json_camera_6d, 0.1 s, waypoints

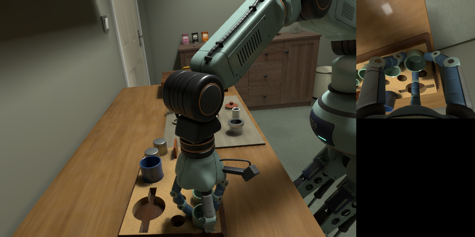R 51 189 491, 11 90 42, -78 34 -53, 43, tips 0 -30 146, 25 14 146, -26 15 146. Base. Camera 437, -11 -90 -41
{"arm": {"position": [0.051, 0.189, 0.491], "rotation": [0.619, 0.264, -0.739, -0.777, 0.339, -0.530], "gripper": 0.043, "thumb": [0.000, -0.030, 0.146], "index": [0.025, 0.014, 0.146], "middle": [-0.026, 0.015, 0.146]}, "base": [0.000, 0.000, 0.000]}

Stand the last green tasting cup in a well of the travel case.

{"arm": {"position": [0.052, 0.190, 0.491], "rotation": [0.620, 0.271, -0.736, -0.777, 0.339, -0.530], "gripper": 0.029, "thumb": [0.000, -0.023, 0.143], "index": [0.017, 0.009, 0.143], "middle": [-0.018, 0.010, 0.143]}, "base": [-0.001, 0.000, 0.000]}
